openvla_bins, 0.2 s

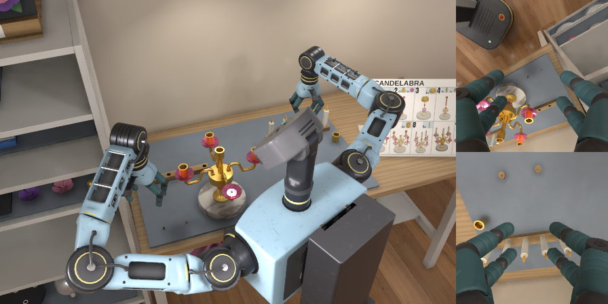R 283 -148 1706, 2 74 68, -98 13 -12, 40, tips 19 -28 131, 19 28 131, -19 28 131, -19 -28 131. L -218 114 1248, 5 66 75, -97 -14 19, 65, tips 18 40 131, 19 -41 131, -19 -40 131, -19 40 131. Base. Camera 1285, -3 -73 -68

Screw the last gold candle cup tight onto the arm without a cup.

160 131 159 127 101 105 91 128 128 128 128 128 128 128 128 128 128 128 128 128 128 128 128 128 128 149 128 128 128 128 128 128 128 128 128 128 128 128 128 128 128
